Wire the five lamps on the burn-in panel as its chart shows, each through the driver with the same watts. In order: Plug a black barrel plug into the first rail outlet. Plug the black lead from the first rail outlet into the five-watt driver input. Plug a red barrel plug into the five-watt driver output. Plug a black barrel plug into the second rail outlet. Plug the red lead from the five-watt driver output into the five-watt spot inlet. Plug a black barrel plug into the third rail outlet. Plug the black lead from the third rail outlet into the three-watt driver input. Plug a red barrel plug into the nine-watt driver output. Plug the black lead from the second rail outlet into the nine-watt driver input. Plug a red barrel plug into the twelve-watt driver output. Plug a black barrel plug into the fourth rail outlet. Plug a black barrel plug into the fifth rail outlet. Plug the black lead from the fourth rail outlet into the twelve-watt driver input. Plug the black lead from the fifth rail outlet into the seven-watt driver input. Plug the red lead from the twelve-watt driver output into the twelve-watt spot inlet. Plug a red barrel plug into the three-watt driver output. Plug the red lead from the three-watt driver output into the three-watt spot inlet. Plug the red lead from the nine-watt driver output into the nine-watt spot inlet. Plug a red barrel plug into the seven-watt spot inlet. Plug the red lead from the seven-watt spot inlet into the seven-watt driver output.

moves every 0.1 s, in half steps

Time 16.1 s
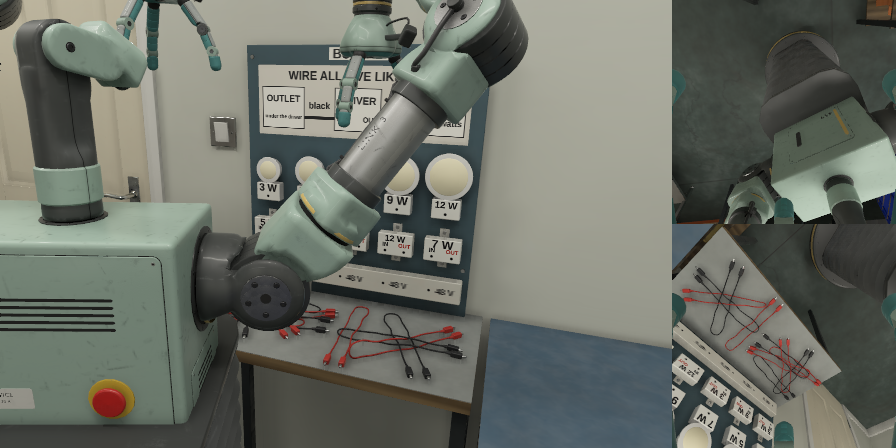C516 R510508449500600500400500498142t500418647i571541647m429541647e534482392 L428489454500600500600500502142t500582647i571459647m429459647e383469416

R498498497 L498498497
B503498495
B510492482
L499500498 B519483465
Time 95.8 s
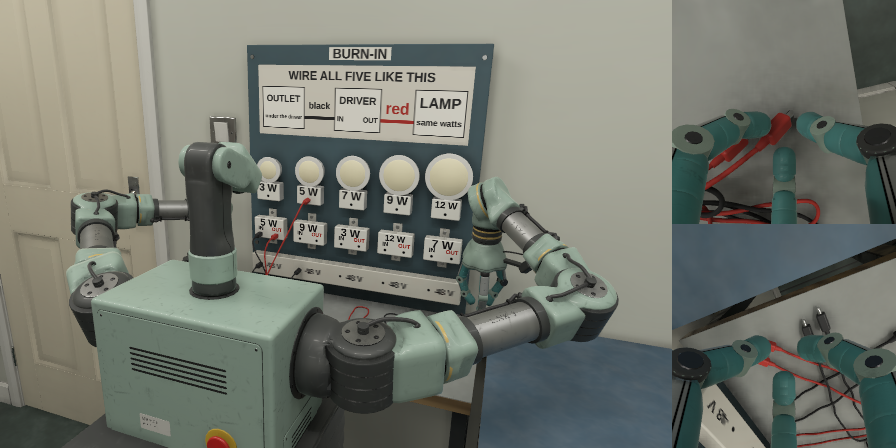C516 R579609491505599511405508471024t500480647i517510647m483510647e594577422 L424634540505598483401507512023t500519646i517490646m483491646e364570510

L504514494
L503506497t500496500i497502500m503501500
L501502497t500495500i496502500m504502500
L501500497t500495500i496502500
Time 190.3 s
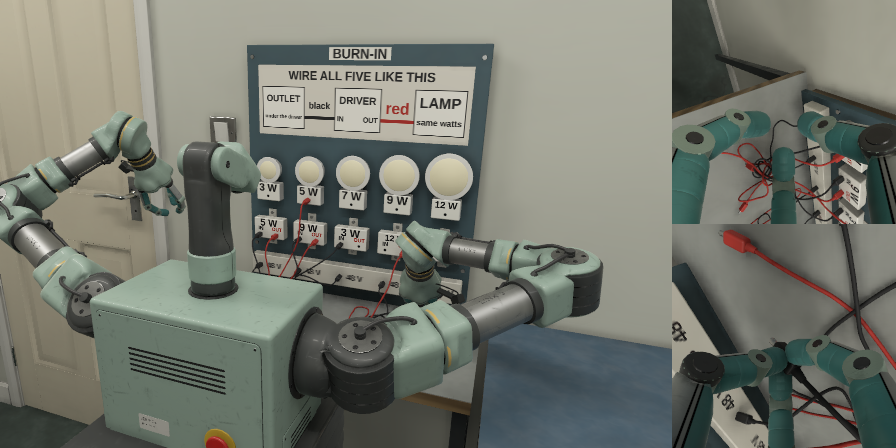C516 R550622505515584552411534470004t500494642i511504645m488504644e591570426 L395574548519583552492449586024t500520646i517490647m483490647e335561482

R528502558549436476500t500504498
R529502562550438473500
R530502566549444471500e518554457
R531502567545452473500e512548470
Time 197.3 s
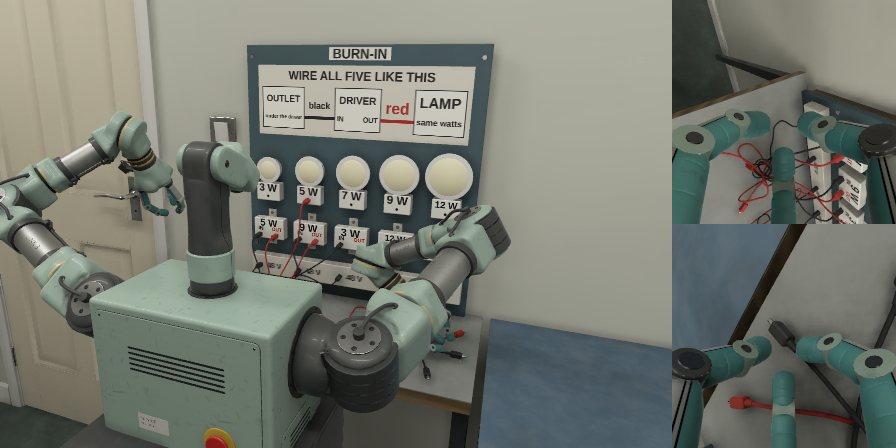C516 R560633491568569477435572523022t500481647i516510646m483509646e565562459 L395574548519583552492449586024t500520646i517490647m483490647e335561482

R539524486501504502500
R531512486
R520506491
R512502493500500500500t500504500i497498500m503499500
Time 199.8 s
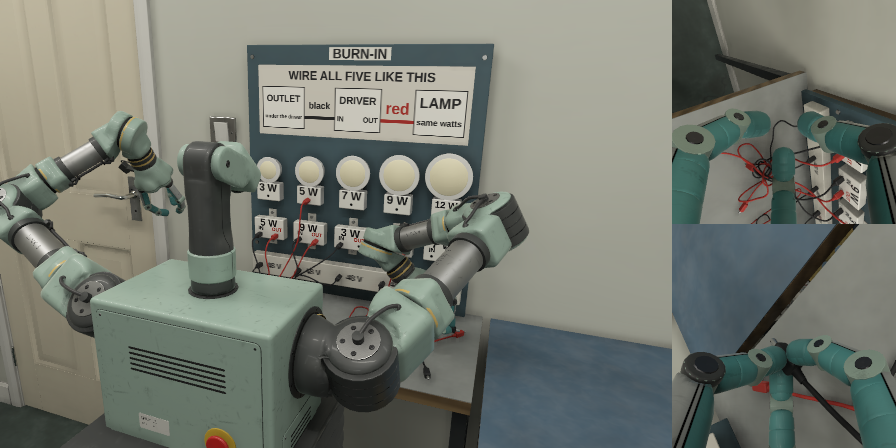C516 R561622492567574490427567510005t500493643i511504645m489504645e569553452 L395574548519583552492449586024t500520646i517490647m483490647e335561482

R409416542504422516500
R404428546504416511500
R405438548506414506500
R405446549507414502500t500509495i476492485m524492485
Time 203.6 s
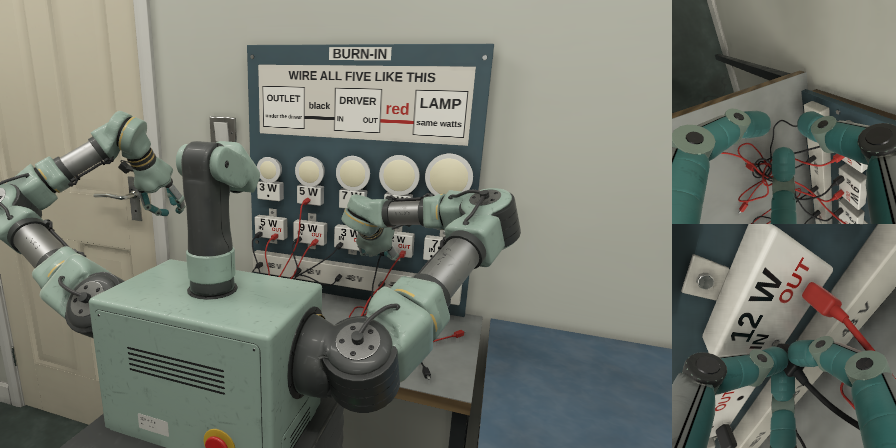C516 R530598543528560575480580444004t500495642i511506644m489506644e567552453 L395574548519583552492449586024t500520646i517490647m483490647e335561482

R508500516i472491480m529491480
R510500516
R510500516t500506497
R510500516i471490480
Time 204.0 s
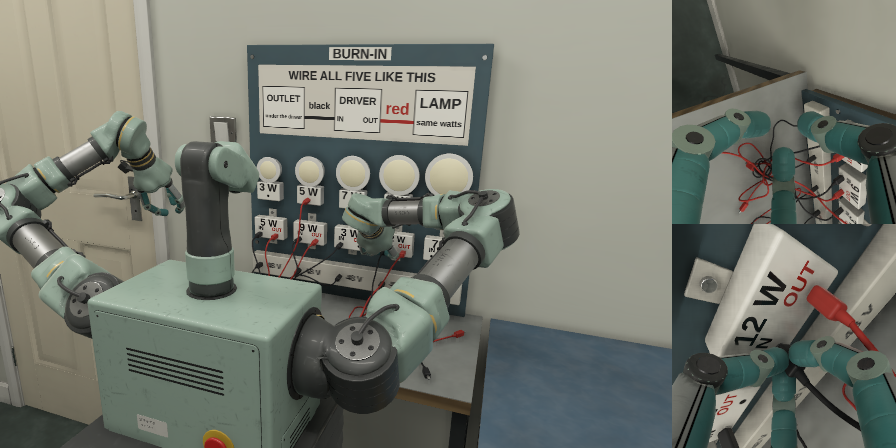C516 R531598545528560575480580444004t500495642i511506644m489506644e566553454 L395574548519583552492449586024t500520646i517490647m483490647e335561482

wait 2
Rt500505497
Rm529490479
Rt500504498i475491483m525491483
R505500502t500502499i488496494m511496494
R502498499t500499500i500500501m500500501
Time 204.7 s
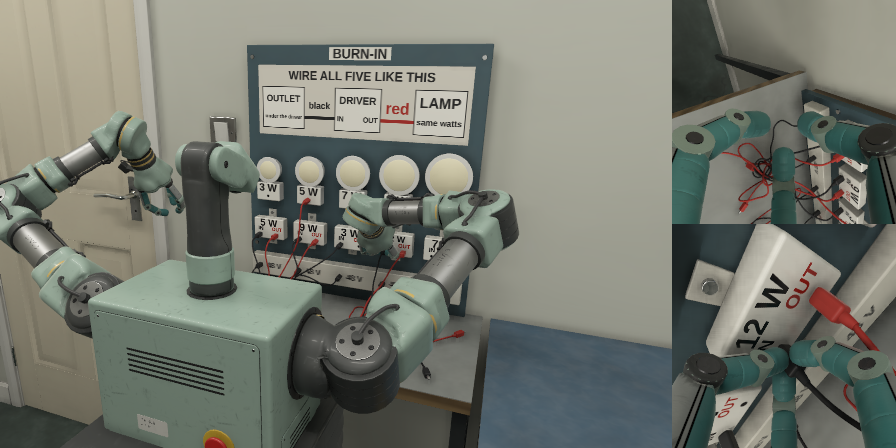C516 R531598545528560575480580444006t500495642i512507645m488507645e566553454 L395574548519583552492449586024t500520646i517490647m483490647e336561483

R501498496t500498500i501501500m499501500
R500498494t500497500i502501500m498501500
R494490479501502502500t500496500i502502499m498502499
R488478462499502504500
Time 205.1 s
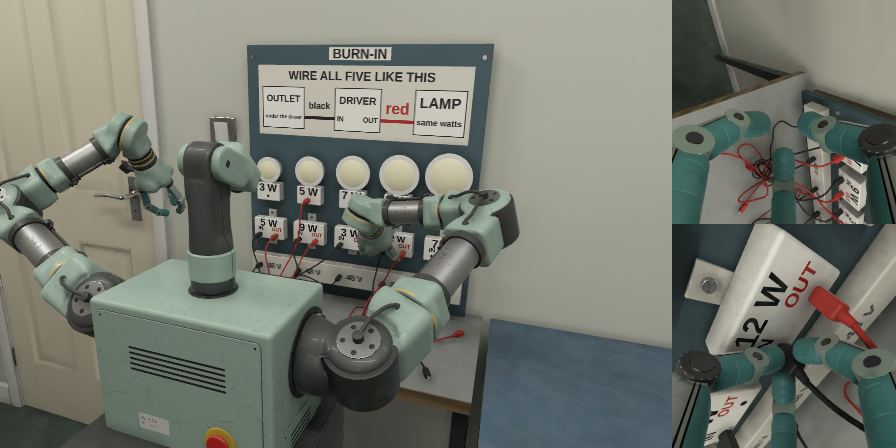C516 R530598544528560575479580444012t500491642i515508645m486508645e566552454 L395574549519584551492449586024t500520646i517490647m483490647e335561482

R482462445497506510500m499501500e499464479
R480454433495512515500t500498500m500500501
R478450421491526527500t500494502i500500501m499500501
R475450409487540541500t500493503i501500501m498501501
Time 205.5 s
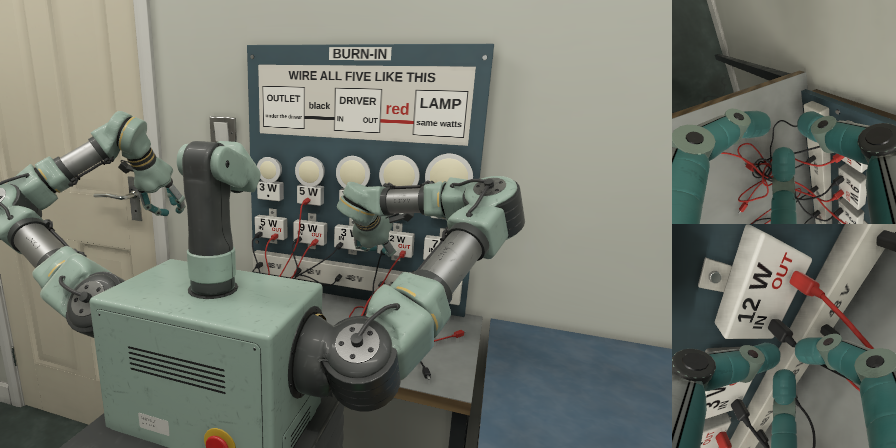C516 R527591533528565571467576444016t500487643i516509645m485509645e566546450 L395574548519583552492449586024t500520646i517490647m483490647e335561482

R480456403482552551500t500493503i501501501m498501501
R485466401479560554500t500496502i501501501
R493480405479564552500t500497502
R501492408478568551500
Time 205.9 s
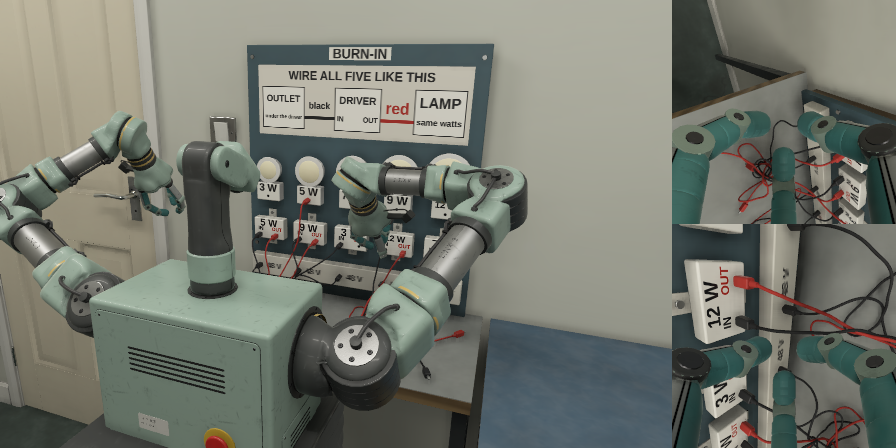C516 R525587520528577557436559451022t500481646i517510646m484510646e566541446 L395574548519583552492449586024t500520646i517490647m483490647e335561482

R505504415478572546500
R511514419478574544500
R515522424476576541500
R519528429477576536500
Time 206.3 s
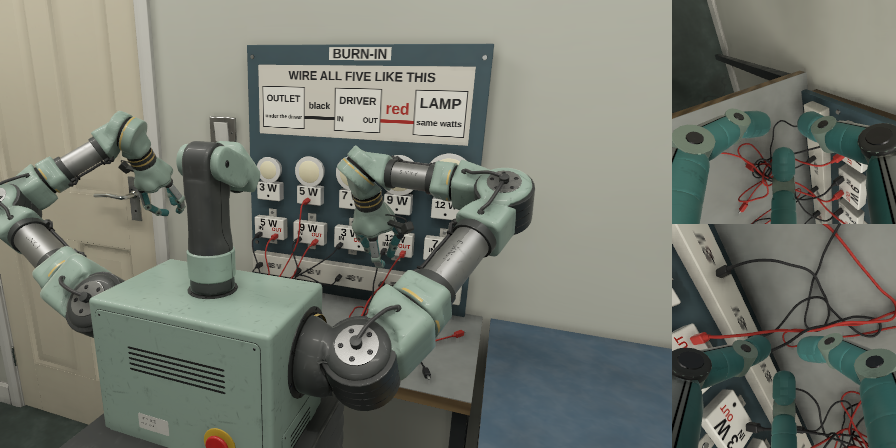C516 R526590505525591534407532482023t500480647i517510646m484510646e568542445 L395574548519583552492449586024t500520646i517490647m483490647e335561482

R521532435475578530500
R522536439475578526500
R524540442474580522500
R526542444473582518500
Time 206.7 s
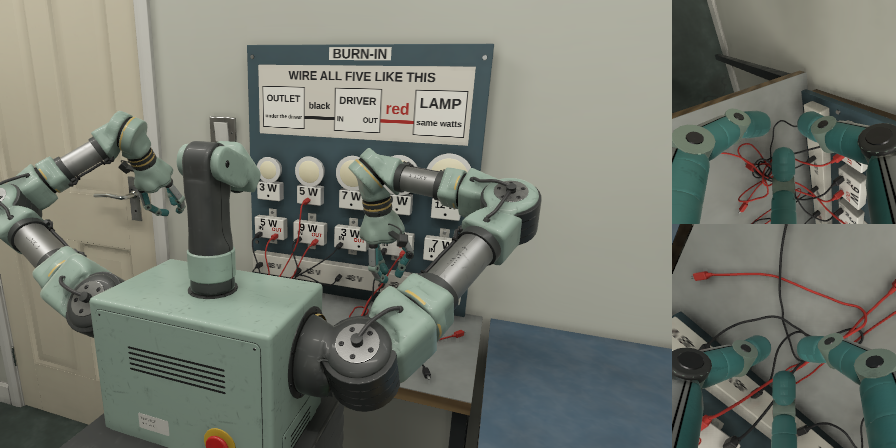C516 R529596495521597511404518520023t500480647i517510646m484510646e571546444 L395574548519583552492449586024t500520646i517490647m483490647e335561482

R527546445472582512500
R530546447471582508500
R530550447471582502500
R532552448470582500500
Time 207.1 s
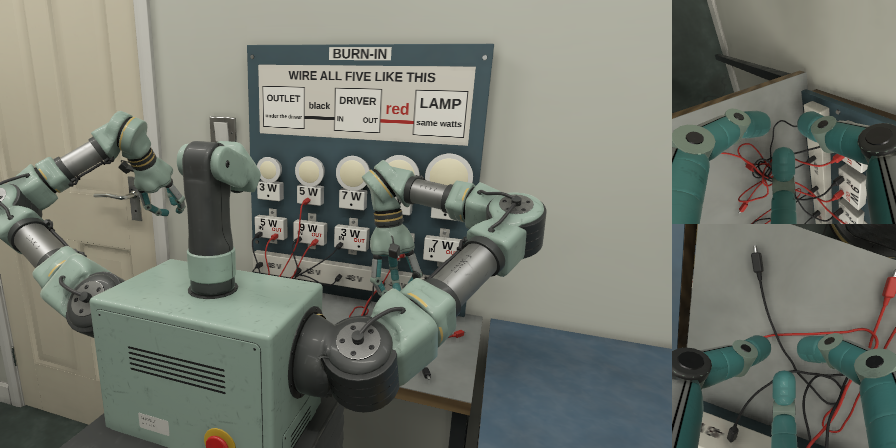C516 R533603487516598491417519553023t500480647i517510646m484510646e574552445 L395574548519583552492449586024t500520646i517490647m483490647e335561482

R533556450468580495500
R535560451468580493500
R539568456465578487500
R543574461466578483500
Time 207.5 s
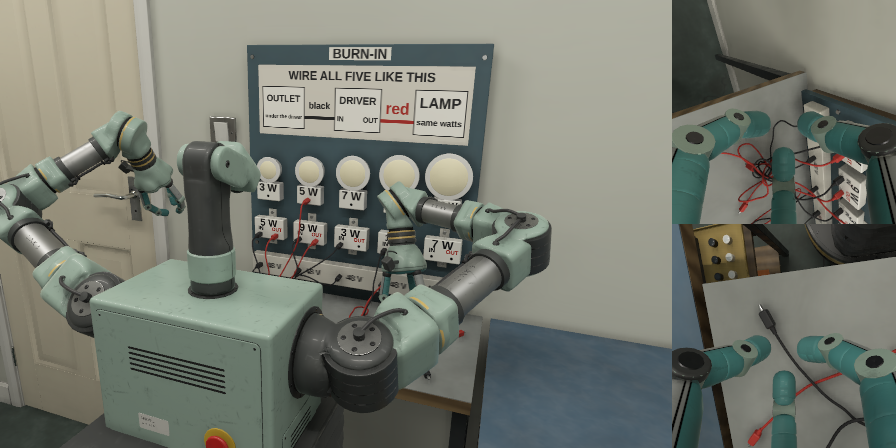C516 R539614478509593465453535581023t500480647i517510646m484510646e578560445 L395574548519583552492449586024t500520646i517490647m483490647e335561482

R546582479465574479500
R547588500467570478500
R544580520471556479500
R538568533479542482500
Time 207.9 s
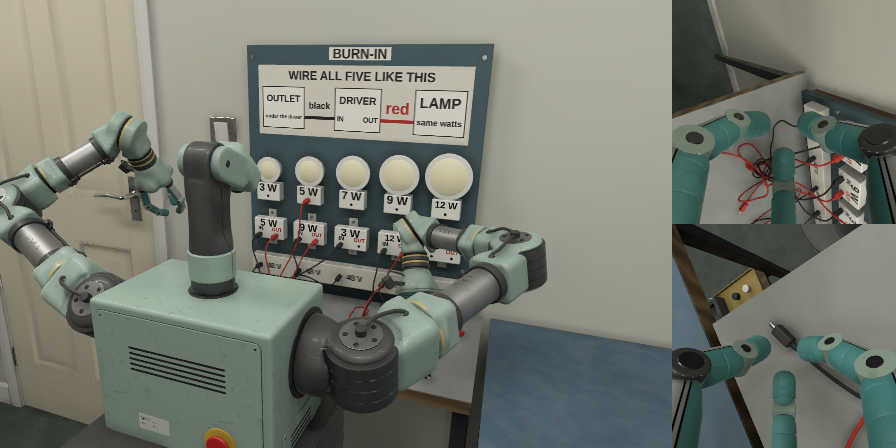C516 R546627478503584446489554583023t500480647i517510646m484510646e579569448 L395574548519583552492449586024t500520646i517490647m483490647e335561482

R525544529487526488500
hold
hold
hold
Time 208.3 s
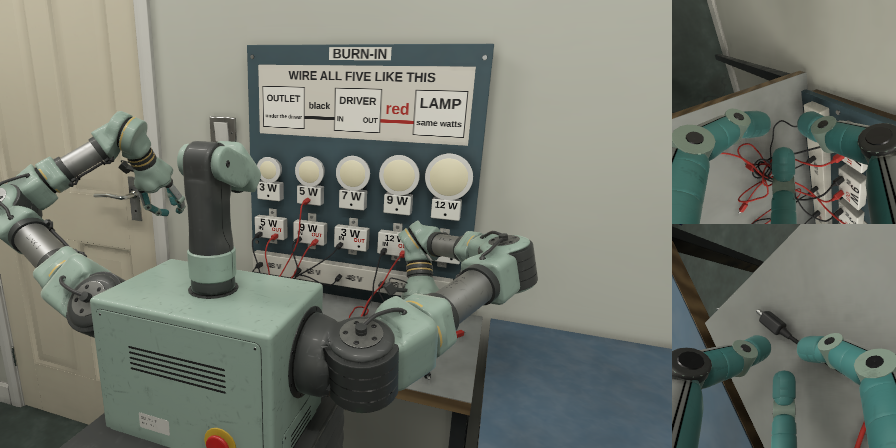C516 R548631481501582442498558582023t500480647i517510646m484510646e576572452 L395574548519583552492449586024t500520646i517490647m483490647e335561482

hold
hold
R498514484493498498500
R497530469487494498500
R498538458478494499500
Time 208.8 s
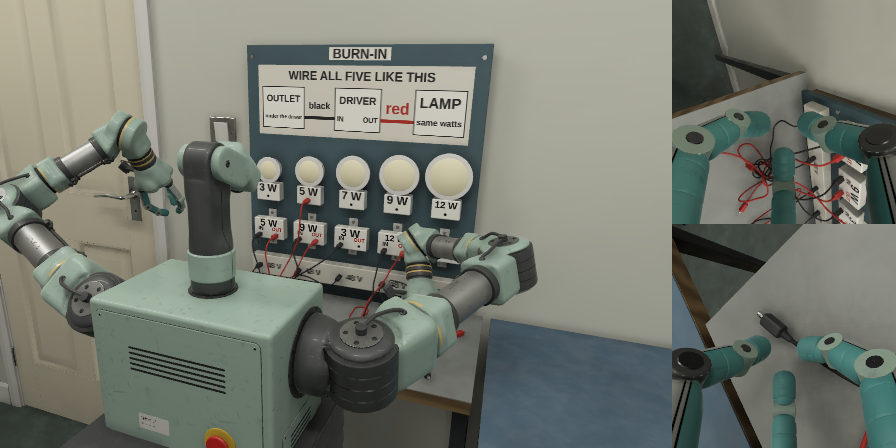C516 R548633480502580440498560580023t500480647i517510646m484510646e576573452 L395574548519583552492449586024t500520646i517490647m483490647e335561482

R499534456474494499500
R499524462474496499500
R499514468478496499500
R501506478
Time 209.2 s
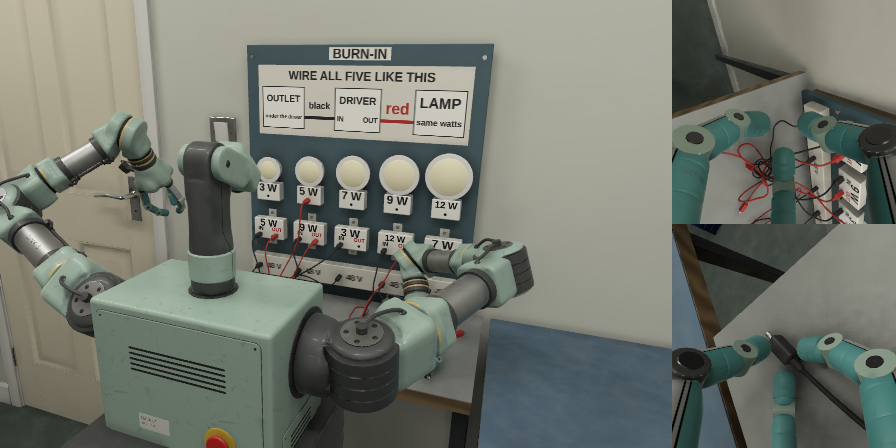C516 R548637474505571430496570571023t500480647i517510646m484510646e575576454 L395574548519583552492449586024t500520646i517490647m483490647e335561482

R503502484t500505500i497498501m503498501
R503502490t500506500
R502504493t500506499i496498500m504498500
Rt500502499i498499499m502499499
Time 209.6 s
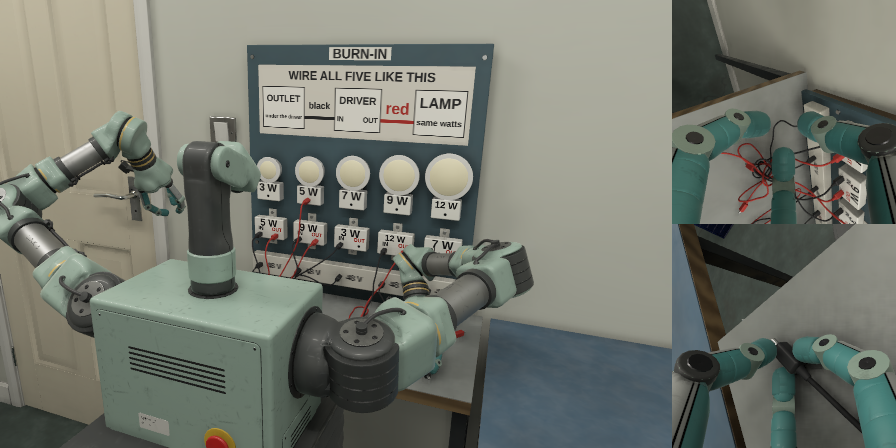C516 R548638472505569428495572569016t500485647i514508647m486508647e575576454 L395574548519583552492449586024t500520646i517490647m483490647e335561482

Rt500506497i492496496m508496496
R501502497t500512494i484492491m516492491
Rt500517490i477488484m524488484
R501500497i476489484m524489484
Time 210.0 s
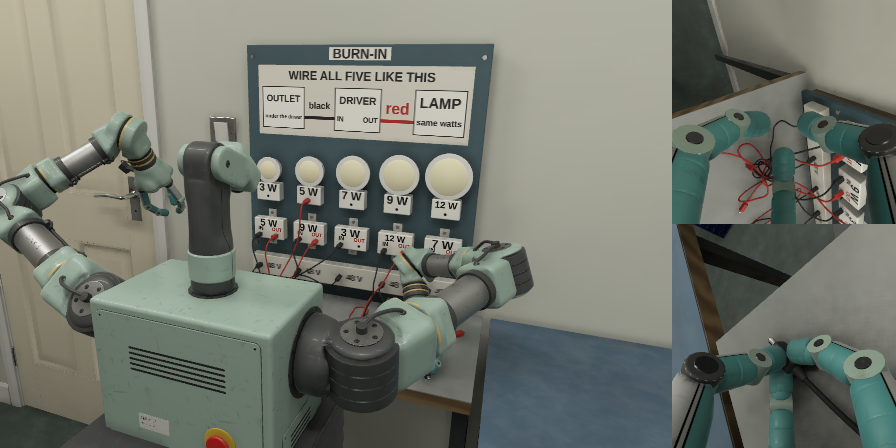C516 R548638472505569428495572569005t500493643i512504645m488504645e575577454 L395574548519583552492449586024t500520646i517490647m483490647e335561482

Rt500511494i477490485
hold
Ri477491485
Rm523491485
Rt500509495i478492486
R501492497t500510494i477491485m524491484
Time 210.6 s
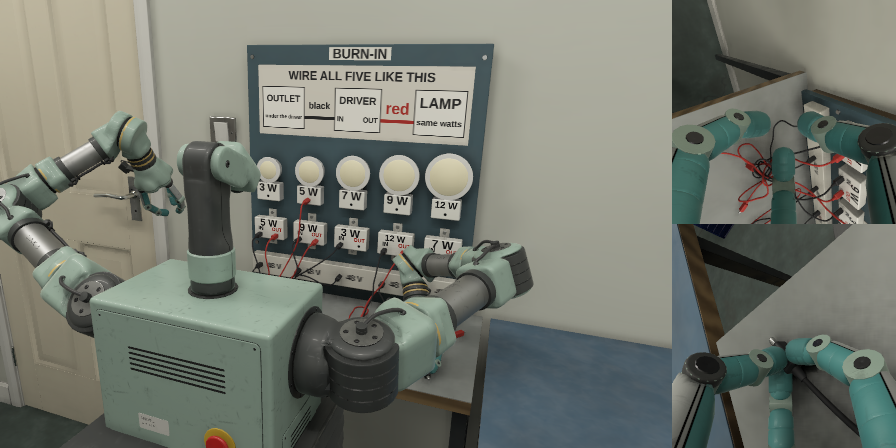C516 R548638472505569428495572569004t500494643i512504645m489503645e575576454 L395574548519583552492449586024t500520646i517490647m483490647e335561482

R499478498503498501500
R500464500503496503500
R500456500504494505500i476491484
R501448502510486509500
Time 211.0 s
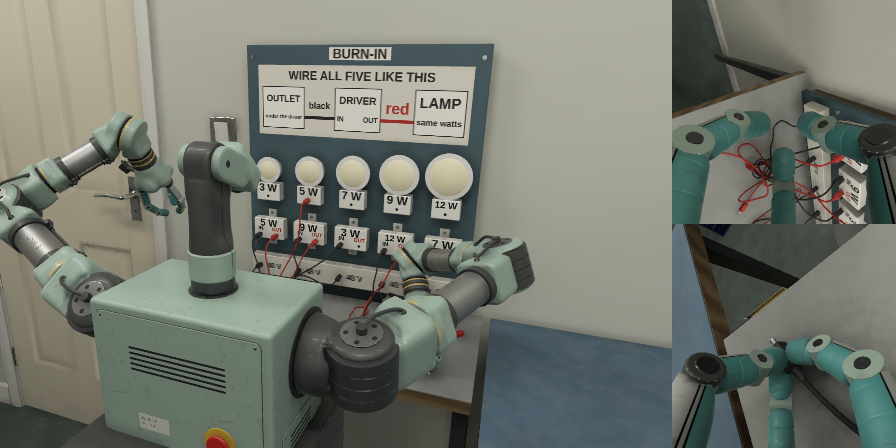C516 R548634472506570429493571570004t500494643i512504645m489504645e575573453 L395574548519584552492449586024t500520646i517490647m483490647e335561482

R499436504517472517500
R500426513527456526500
R499424520532442531500i476492484m525492483
R501430525535434532500
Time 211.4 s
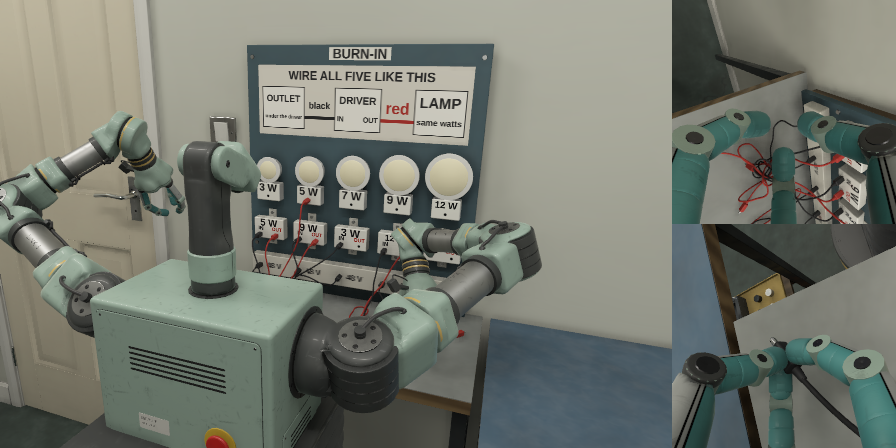C516 R548626474509577437476563574004t500494643i512504645m489504645e576565449 L395574548519583552492449586024t500520646i517490647m483490647e335561482

R501436532536430529500
R502444533535428526500i475492484
R500450536533426522500t500509495
R500454536532424518500
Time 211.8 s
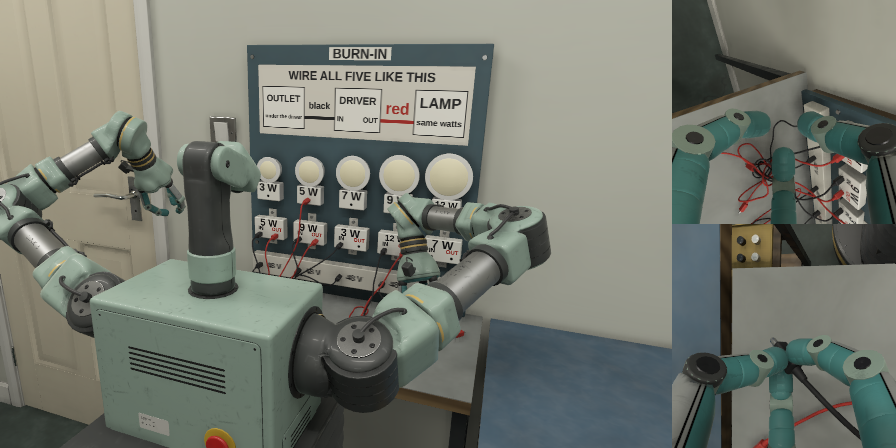C516 R548616480516591461436540566004t500495642i511504645m489504645e577557444 L395574548519583552492449586024t500520646i517490647m483490647e335561482

R501458538531424514500
R502462540531422510500m526492483
R502466540530422506500
R504468539530420502500
